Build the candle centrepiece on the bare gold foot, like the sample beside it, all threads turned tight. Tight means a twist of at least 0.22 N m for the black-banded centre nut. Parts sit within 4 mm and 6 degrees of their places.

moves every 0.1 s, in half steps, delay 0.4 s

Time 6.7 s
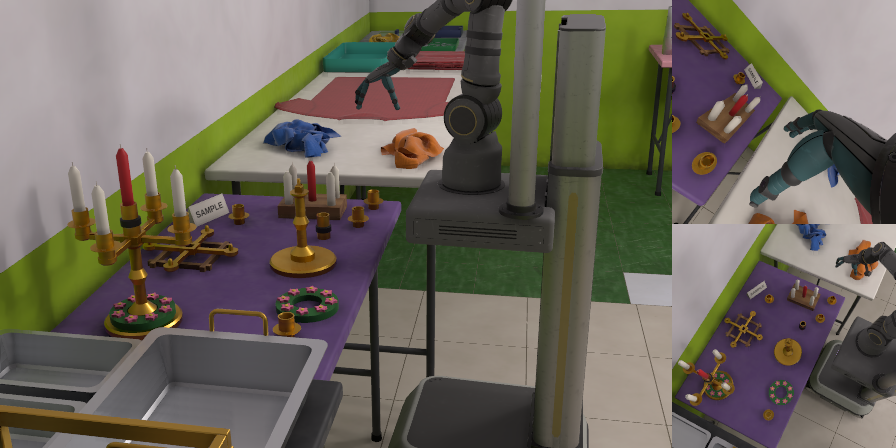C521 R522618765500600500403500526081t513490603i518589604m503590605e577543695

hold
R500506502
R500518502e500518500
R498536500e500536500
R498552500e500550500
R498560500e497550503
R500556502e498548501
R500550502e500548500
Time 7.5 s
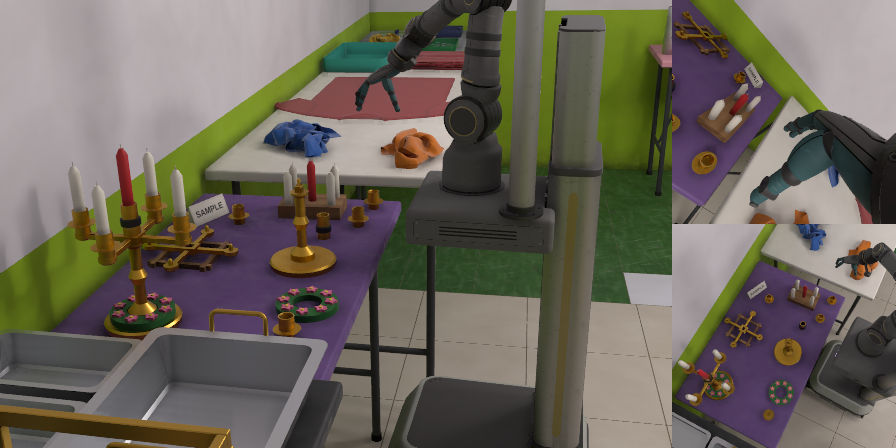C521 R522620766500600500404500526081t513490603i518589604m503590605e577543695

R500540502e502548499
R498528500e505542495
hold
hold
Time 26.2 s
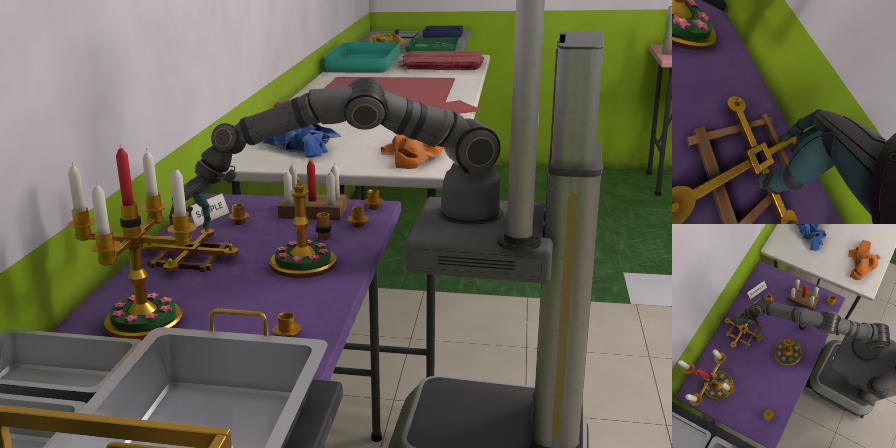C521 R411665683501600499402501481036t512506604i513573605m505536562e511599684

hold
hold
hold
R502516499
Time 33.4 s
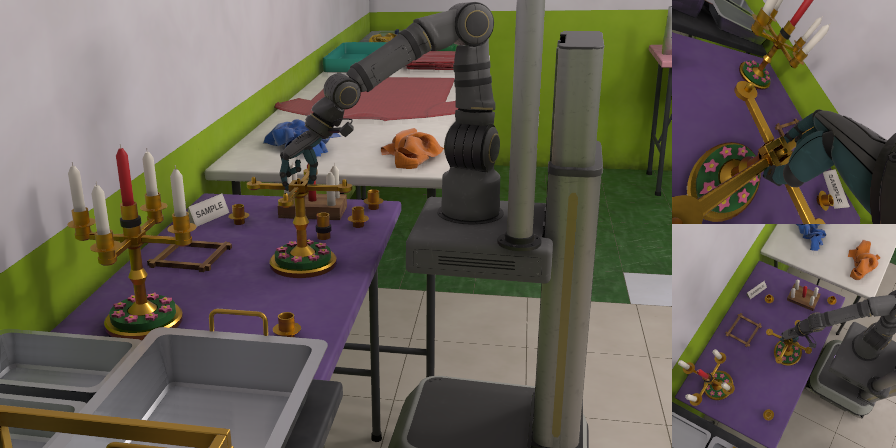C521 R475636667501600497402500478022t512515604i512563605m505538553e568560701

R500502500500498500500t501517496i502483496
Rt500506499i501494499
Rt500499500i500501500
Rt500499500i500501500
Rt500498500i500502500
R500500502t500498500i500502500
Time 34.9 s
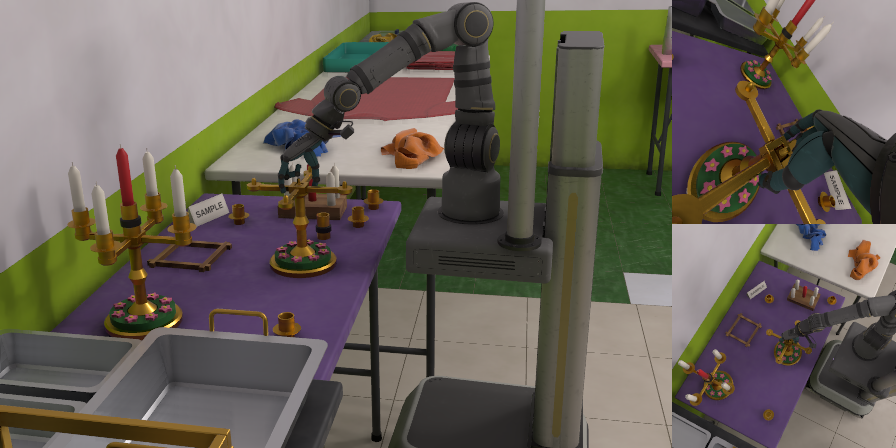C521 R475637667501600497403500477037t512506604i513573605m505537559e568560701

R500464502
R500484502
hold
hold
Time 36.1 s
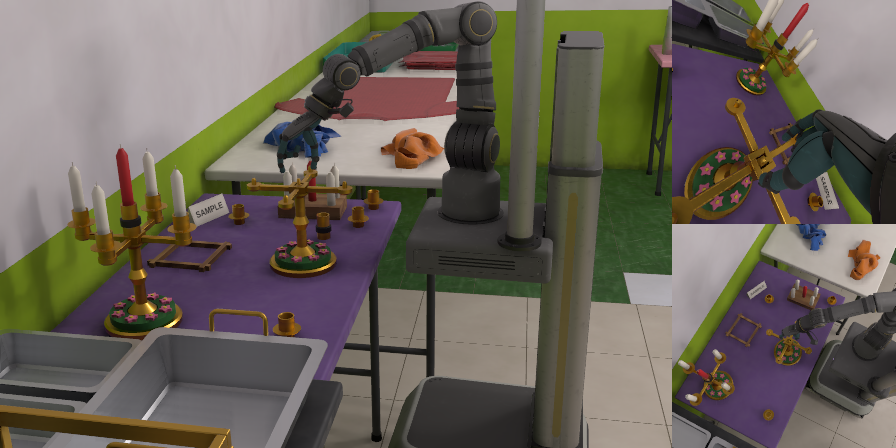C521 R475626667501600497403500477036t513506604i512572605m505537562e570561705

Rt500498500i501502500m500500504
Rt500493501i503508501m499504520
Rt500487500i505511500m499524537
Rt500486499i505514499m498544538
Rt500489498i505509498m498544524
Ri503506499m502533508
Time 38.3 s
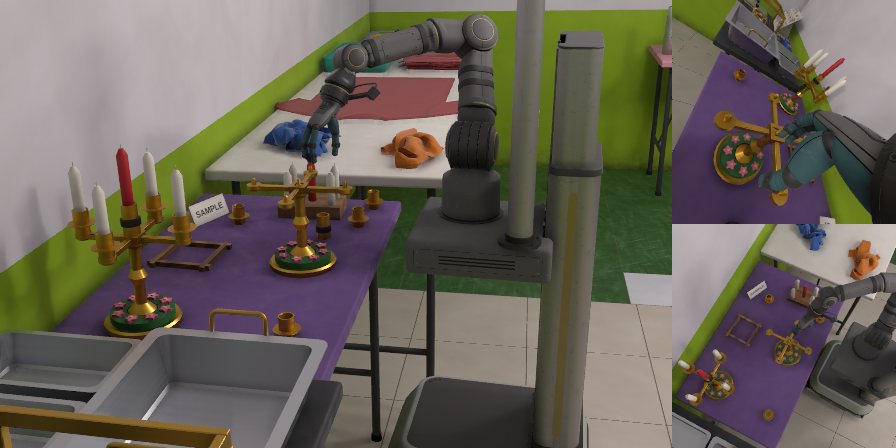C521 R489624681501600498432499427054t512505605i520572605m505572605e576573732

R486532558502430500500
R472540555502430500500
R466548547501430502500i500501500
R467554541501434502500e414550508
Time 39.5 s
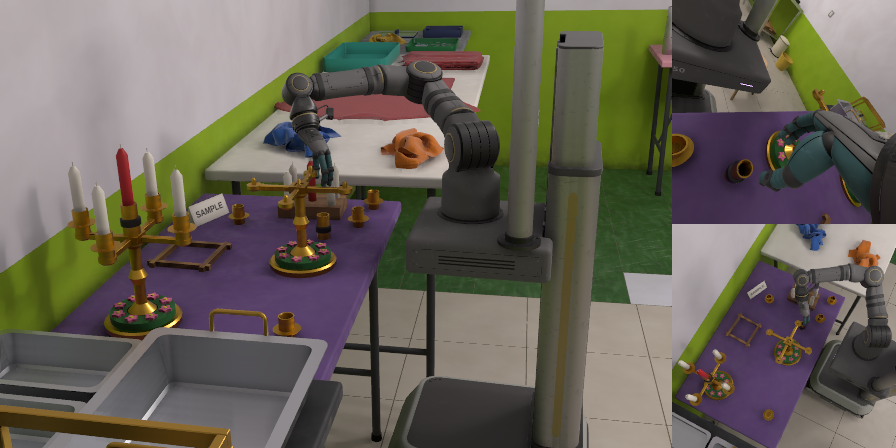C521 R486647705500600500536499407051t513508605i520571606m505571605e548601750

R500530502
hold
R500502500
hold
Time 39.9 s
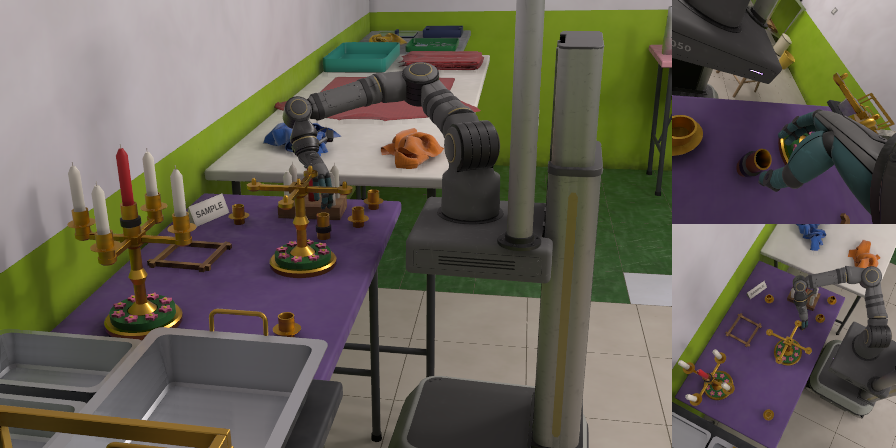C521 R485660705501600500537499407051t513508605i520571606m505571605e547602750

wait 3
R500514500t500501500m500499500
R500532500t500506500i500498500m500497500
R500546498t500502500m500498500e492508500
R500550498t500504500i500498500m500498500e491500496
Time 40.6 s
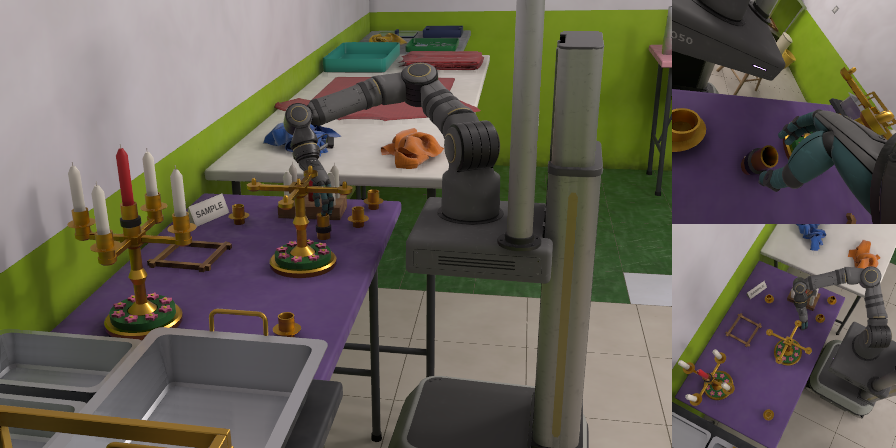C521 R485663706500600500536500407051t513508605i520571606m505571605e547602750

R500546500t500499500e491500496
R500538502
R500522500
hold
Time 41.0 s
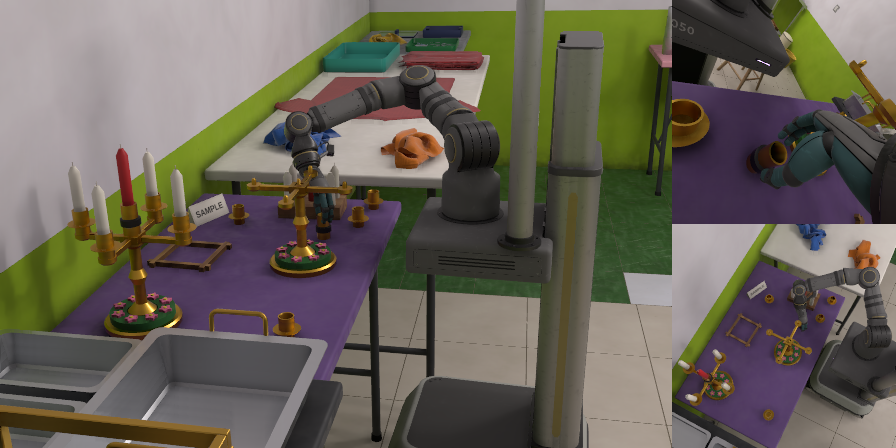C521 R485669705500600500536499407046t513511605i520570606m505569605e546604750

hold
Rt500502500i500497500m500497500
Rt500508500i500492500m500492500
Rt500502500i500497500m500497500
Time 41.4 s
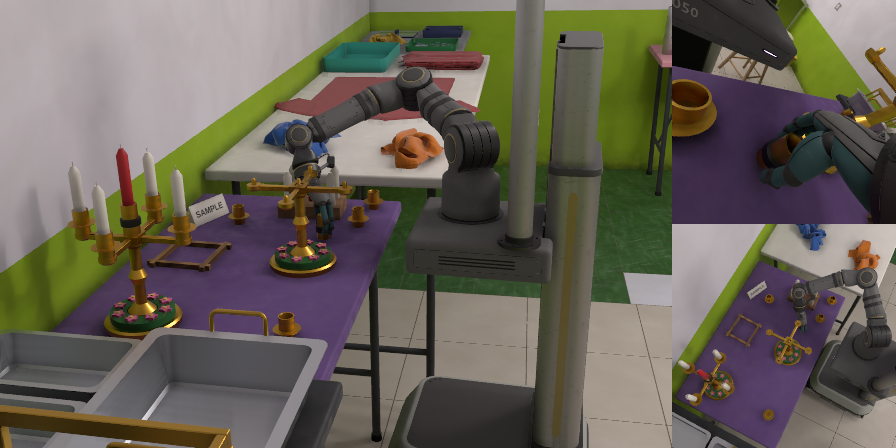C521 R485676705500600500536499407046t513510605i520569606m505569605e544605750

Rt500507499i500497499m500497499
Rt500501500i500497500m500498500
Rt500504500i500495500m500495500
Rt500499500i500501500
Rt500502500i500499500m501500500
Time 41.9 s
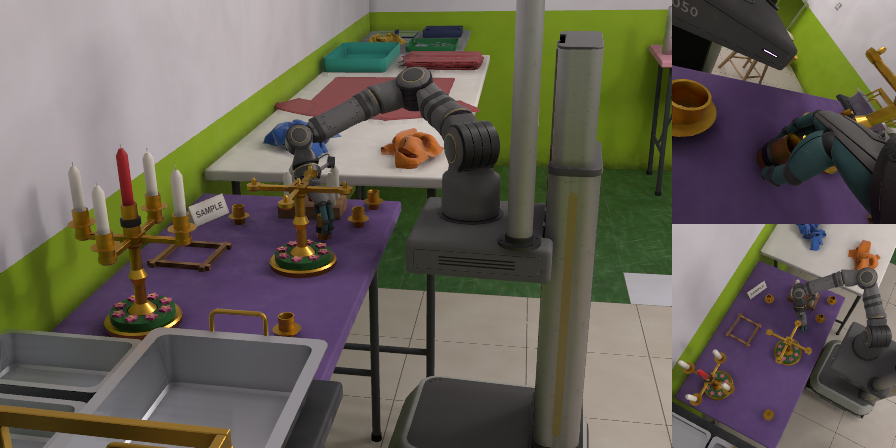C521 R485676705500600500536500407036t513515605i520564606m505563605e544605750

Rt501510498i500496499m500498499
Rt501518496i499492499m500495498
Rt501514497i499493499
Rt501513497i499492498m500493498
Rt501513497
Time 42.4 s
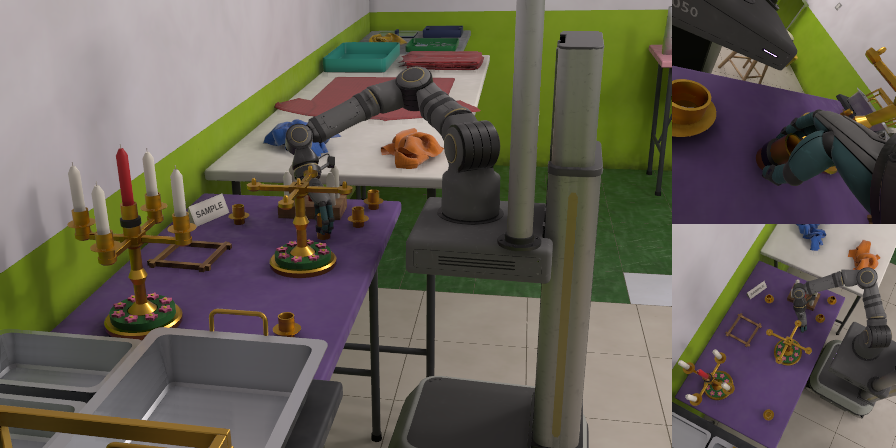C521 R485676705500600500536500407034t513515605i520563605m505561605e544605750

Rt501514497i499491498
hold
Rt501515497
Rm500493498
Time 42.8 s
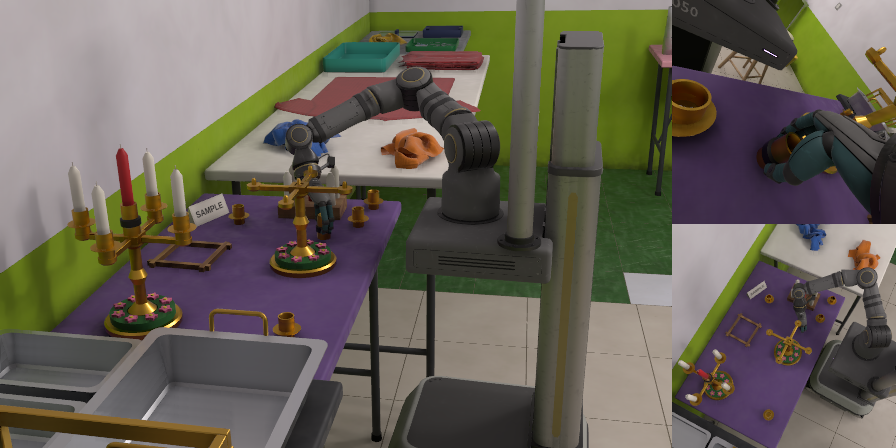C521 R485676705500600500536500407031t513518604i520562605m505561605e544605750

Rt501516497
R502486500t501516496
R502462499500498500500t501517496
R508428492500496500500m500492498
R518398478500490500500t502517496i499490498
R526376469500486500500t502519495i499489498
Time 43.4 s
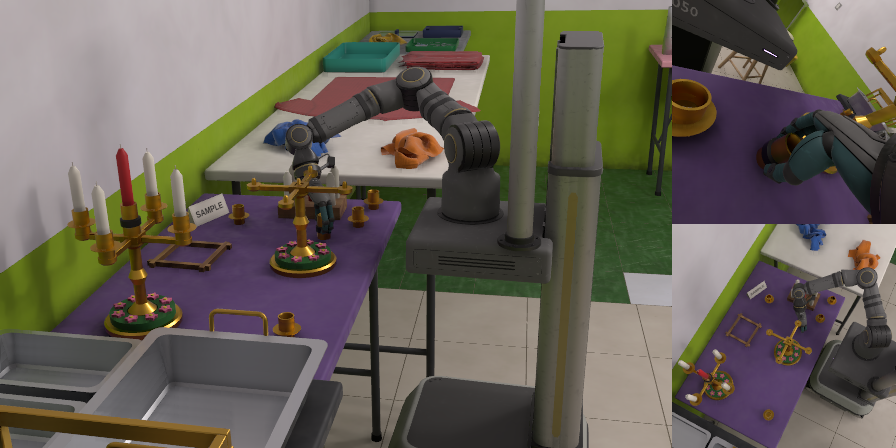C521 R485676705500600500536500407031t513518604i520562605m505560605e544605750

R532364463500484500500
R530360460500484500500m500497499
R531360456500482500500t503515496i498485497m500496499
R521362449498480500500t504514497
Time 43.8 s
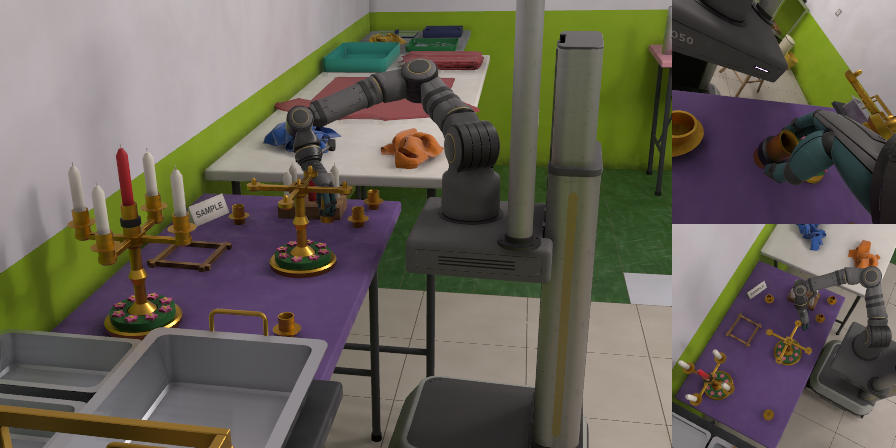C521 R487661703500600500540500408028t512519604i520562605m505557604e547600749

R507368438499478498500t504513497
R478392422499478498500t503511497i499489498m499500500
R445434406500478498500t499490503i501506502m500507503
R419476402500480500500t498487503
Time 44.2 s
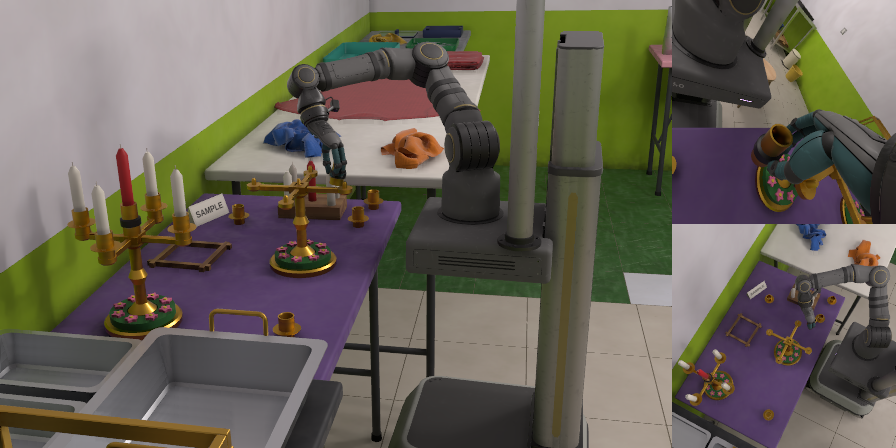C521 R493635695499600500550501413021t512523604i520562606m505552603e551590744

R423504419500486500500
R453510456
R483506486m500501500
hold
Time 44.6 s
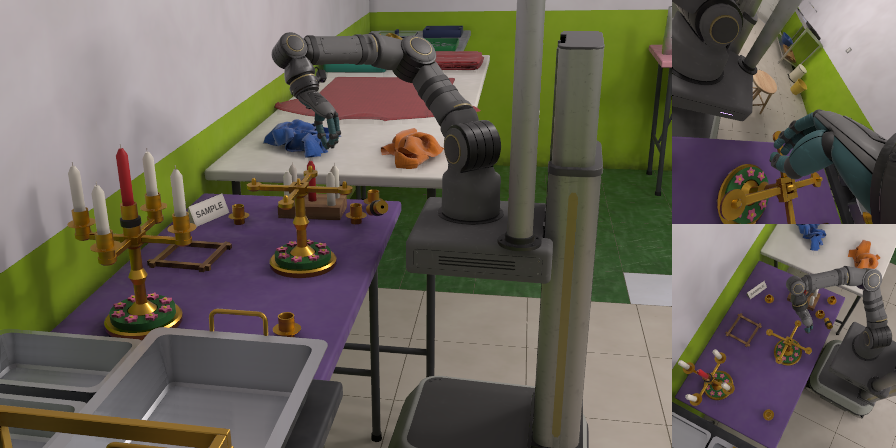C521 R488618680500600500562500421012t514529603i519554605m505554604e541584735

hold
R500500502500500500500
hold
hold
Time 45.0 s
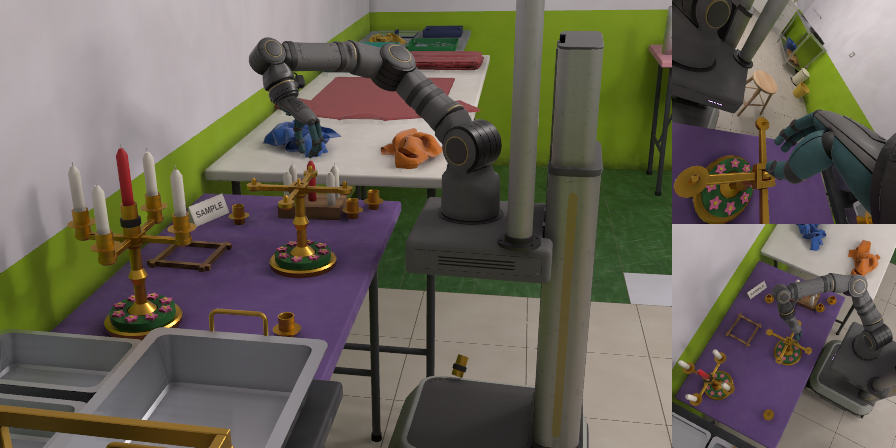C521 R480619672500600500565500424023t513522604i520558606m505557605e529587726

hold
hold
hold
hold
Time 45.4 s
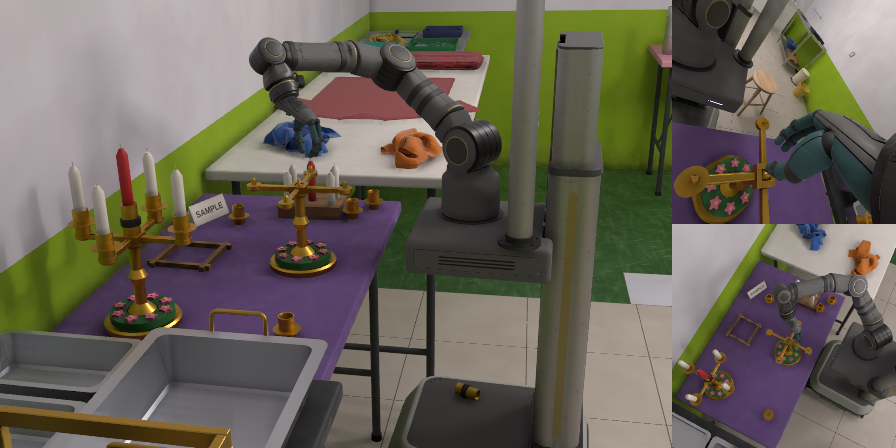C521 R480619672500600500565500424024t513521604i520558606m505558605e529587726

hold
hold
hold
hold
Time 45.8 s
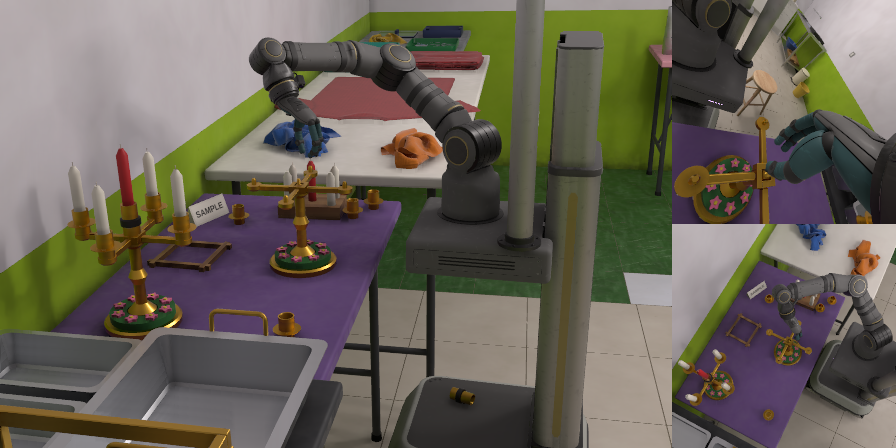C521 R480619672500600500565500424024t513521604i520558606m505558605e529587726

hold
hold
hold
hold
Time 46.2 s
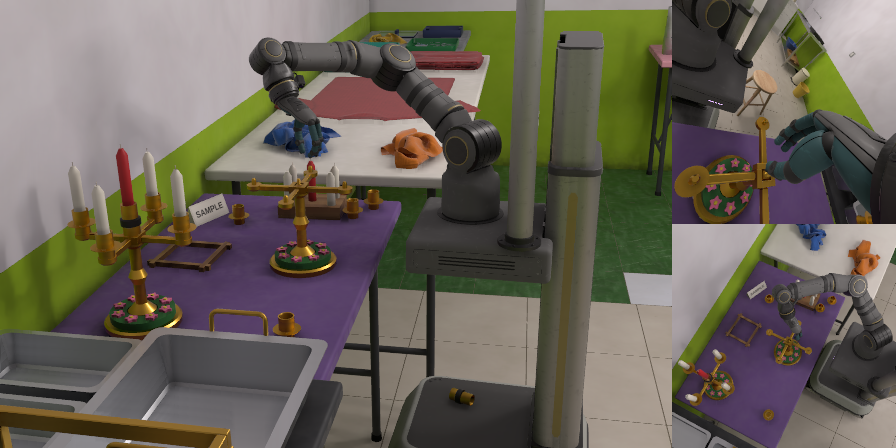C521 R480619672500600500565500424024t513521604i520558606m505558605e529587726

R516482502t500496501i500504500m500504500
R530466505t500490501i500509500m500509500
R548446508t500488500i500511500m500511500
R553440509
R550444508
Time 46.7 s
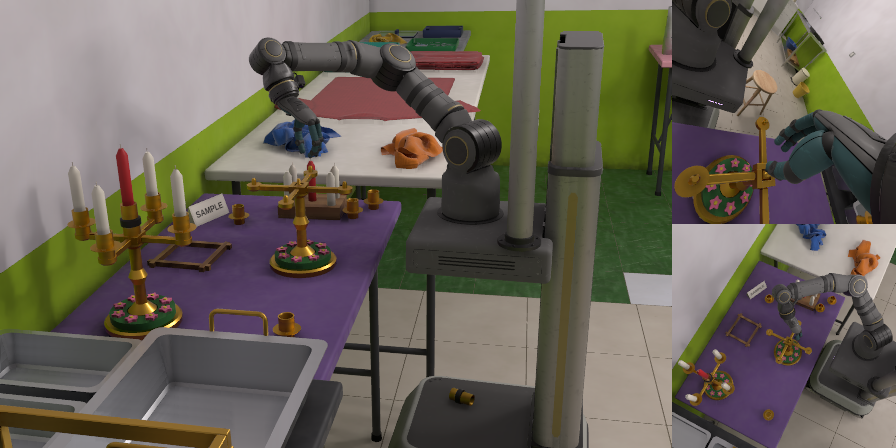C521 R480619672500600500565500424024t513521604i520558606m505558605e529587726

R537458507m500502500
R519476505
R508490502
hold
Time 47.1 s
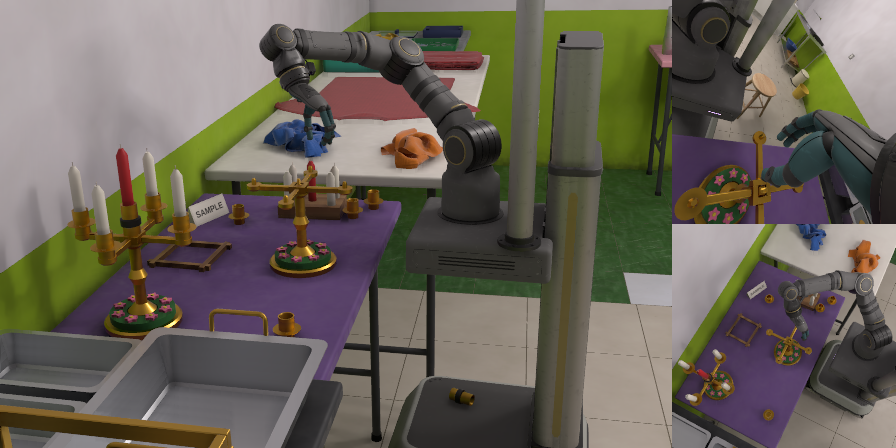C521 R487611673500600500565500424044t513511605i520568606m505568605e535583727

hold
hold
hold
R501498504500502500500
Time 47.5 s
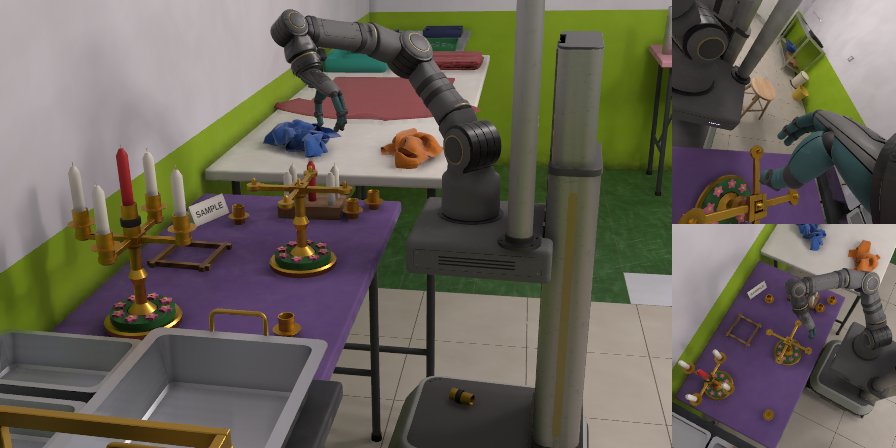C521 R492605674500600500565500424048t513509604i520569606m505569605e539580728

R500494510502506499500
R500492516502512499500
R501488523505518497500
R504486528505524497500
R504482534507530498500
R506480541507536496500e534492514
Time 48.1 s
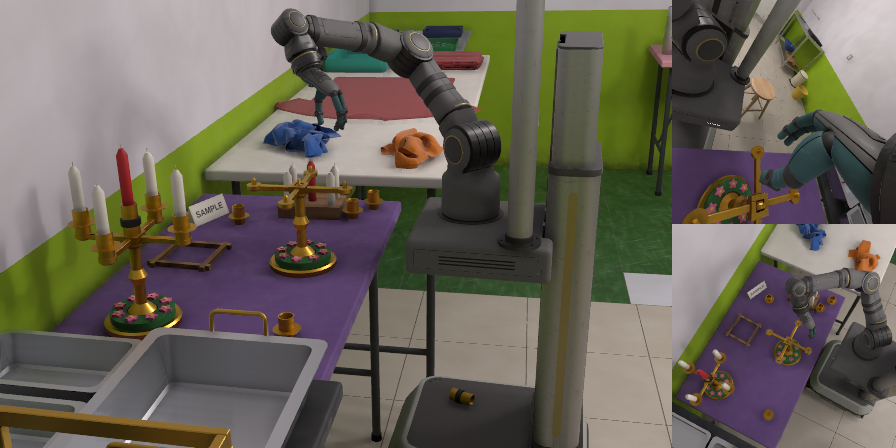C521 R492605675501600501563500423048t513509604i520569606m505570605e539580728

R507476545510540494500e537492515
R510474550510546492500e542490512
R512472552510550492500e550486508
R515472555511556490500e554486505
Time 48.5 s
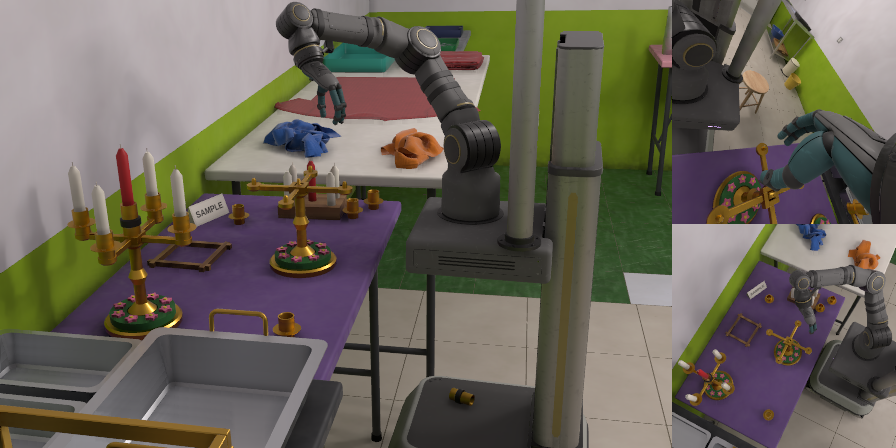C521 R493602680503600504550502413048t513509604i520569606m505570605e543578730

R519470558511562490500e559484502
R523468559511566488500e563482497
R525468558512570486500e564482493
R527468556510574484500
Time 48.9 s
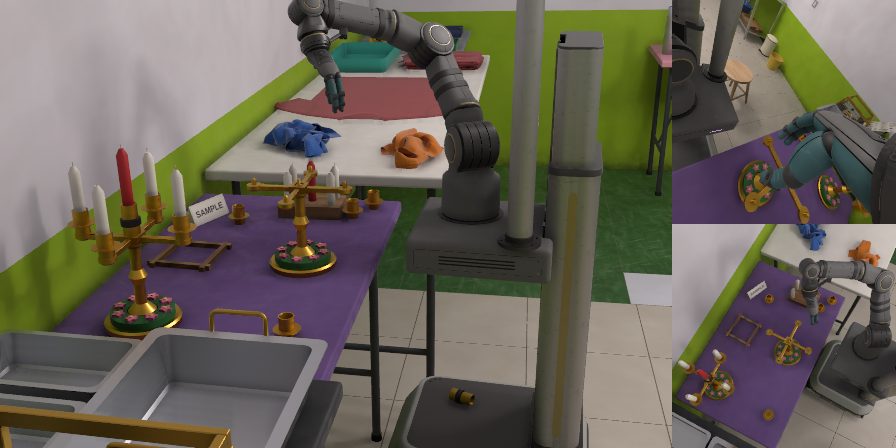C521 R495597690509599509522506403048t513509604i520569606m505570605e551576732

R530470555509580482500
R530470553509584482500
R531472549507588481500
R530476546505590479500
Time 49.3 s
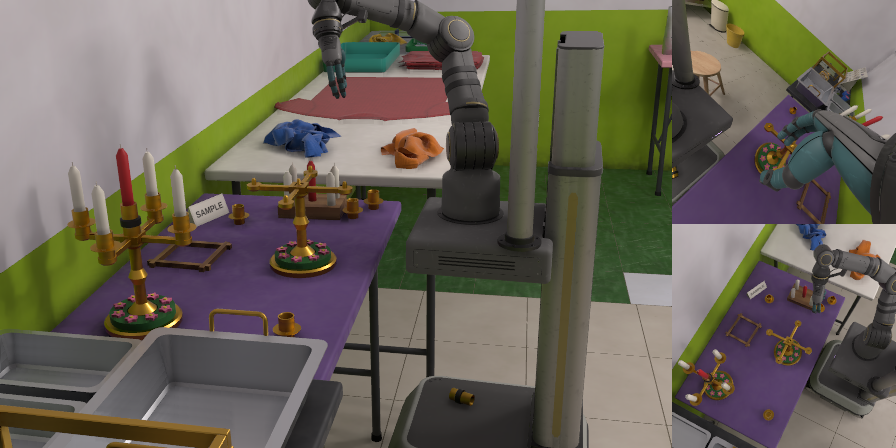C521 R500591700521597509479513403048t513509604i520569606m505570605e563573732

R530478546503594478500
R526482545501596478500e544482447
R524484545499600477500e537482441
R520490544497604477500e528482437
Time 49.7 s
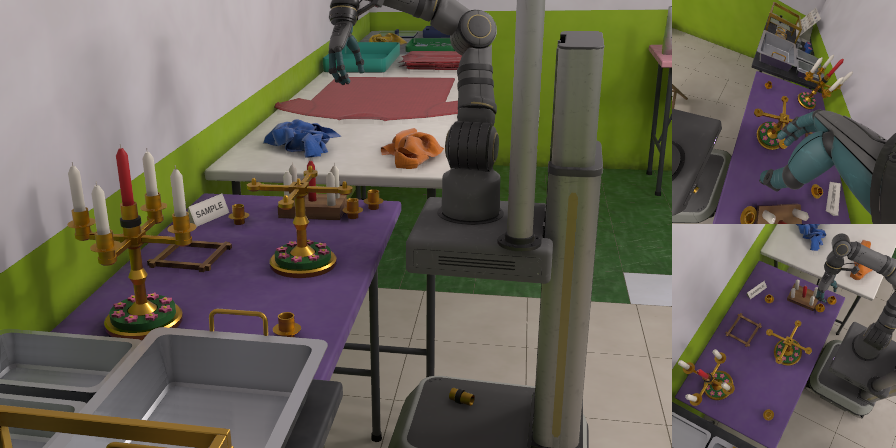C521 R506586710534594498434523429048t513509604i520569606m505570605e575570727

R518492546496606476500e520482437
R514498551494608476500e509482438
R513502555492608475500e500484440
R512508561491610477500e491486444
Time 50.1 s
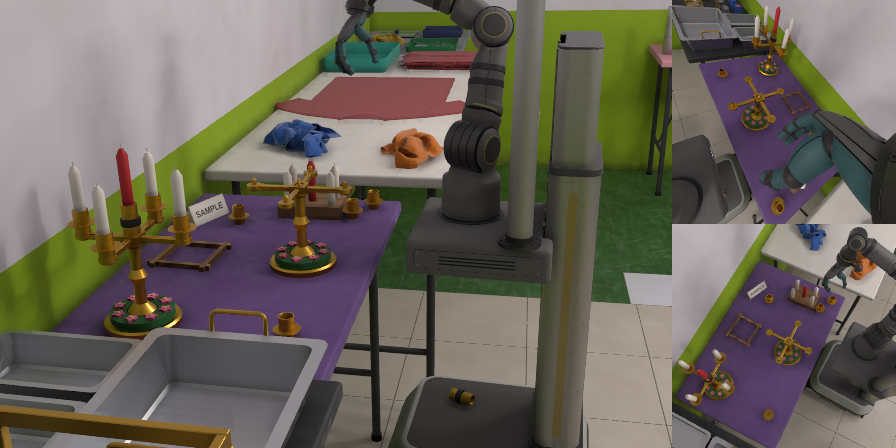C521 R512582717539588474408535480048t513509604i520569606m505570605e584566718

R513514565489612479500e484488447
R515518572486614480500e478490454
R520522577484614482500e472492462
R527526583484614482500e468492472
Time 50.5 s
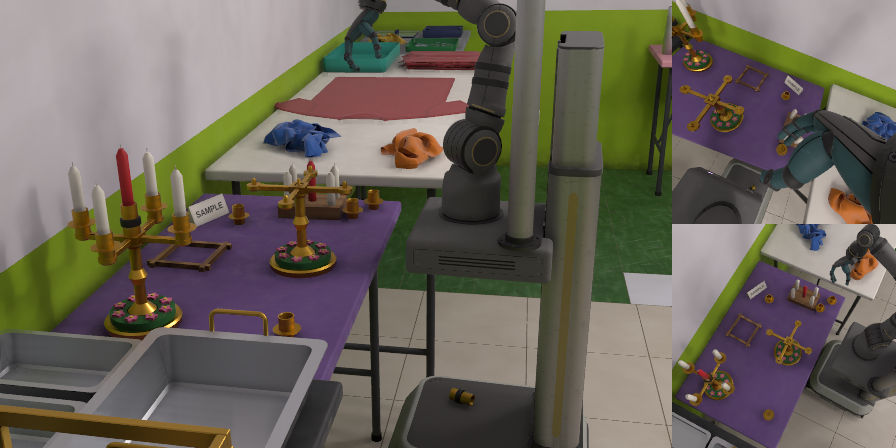C521 R514582726524581447422549540048t513509604i520569606m505570605e586563706

R534532587484612482500e466494479
R544536591482612483500e464494487
R552540591481612485500e464496495
R560542591481612487500e468498504
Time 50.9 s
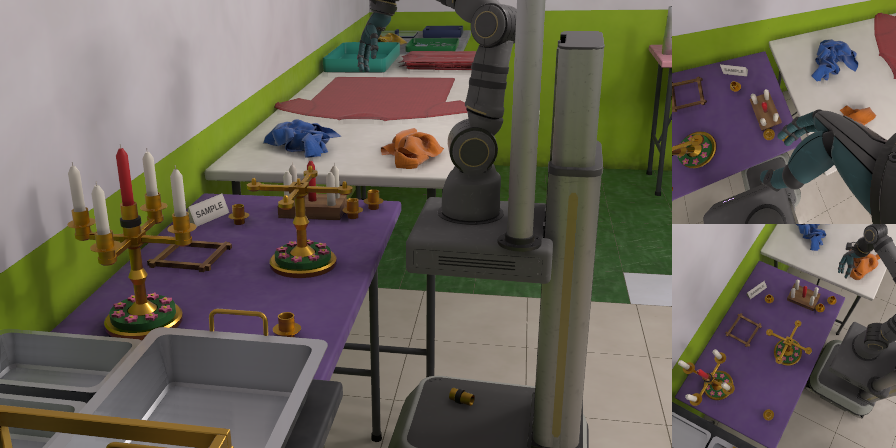C521 R516585738489575434474562574048t513509604i520569606m505570605e583561697

R571544588480610489500e472500512
R580546584478606490500e475500517
R589546575478604490500e480500522
R594548569478602490500
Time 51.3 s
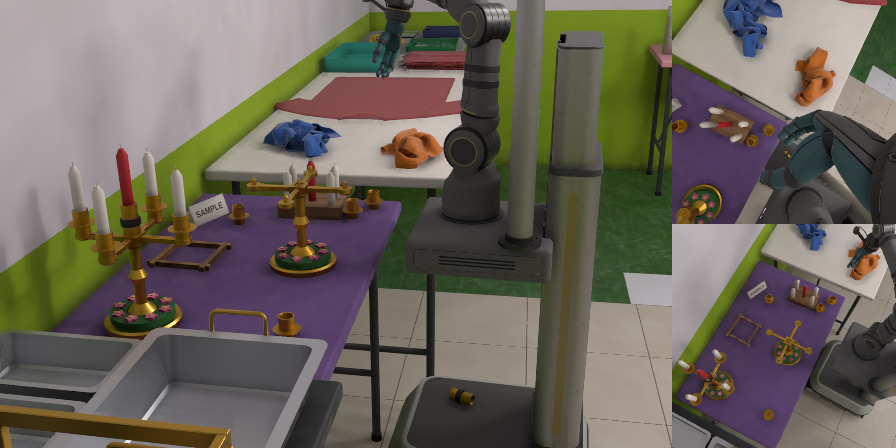C521 R523592755452570447533570563048t513509604i520569606m505570605e576560695

R601548560479600493500
R603548552479596495500
R605548542479592495500
R605548532479588495500e507506529
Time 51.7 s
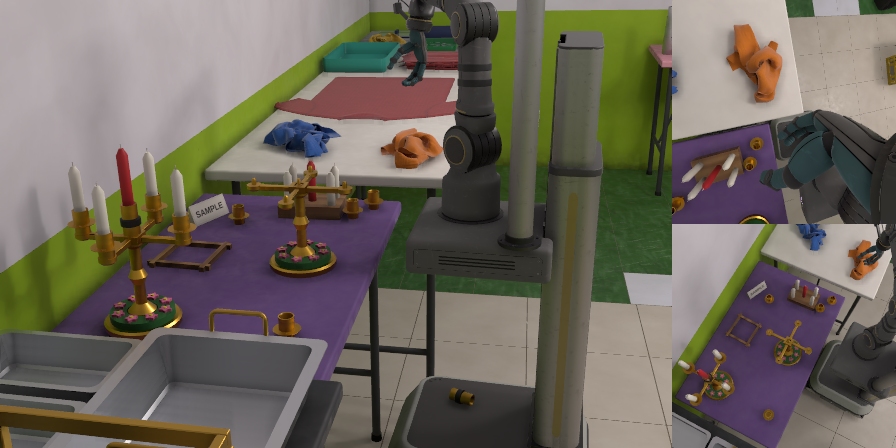C521 R538600771430568479566573516048t513509604i520569606m505570605e571560698

R603546523480584497500e514506526
R603544515480582499500e521506524
R601540508480578499500e521504522
R593538500482570500500e522504520
